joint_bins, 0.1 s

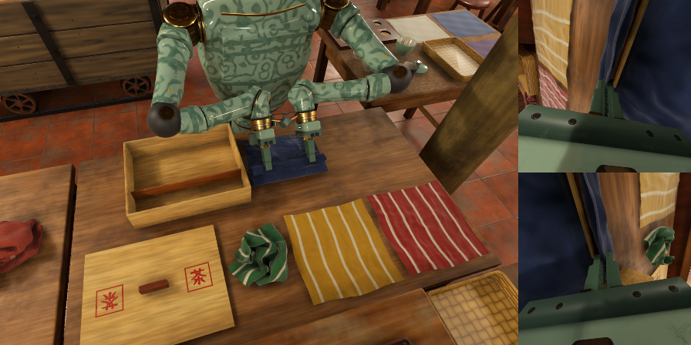R joints 82 24 -106 129 64 -121 61, 435 -67 43, 67 -1 -74, 74 0 67, 7. L joints 81 28 -105 130 60 -118 56, 439 82 42, 67 0 -74, -74 0 -67, 2. Torso joints 269. Base. Camera 1003 -285 813, -57 19 -80, 28 96 3

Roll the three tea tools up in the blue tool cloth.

128 128 128 128 128 128 128 47 128 128 128 128 128 128 128 46 128 128 128 128
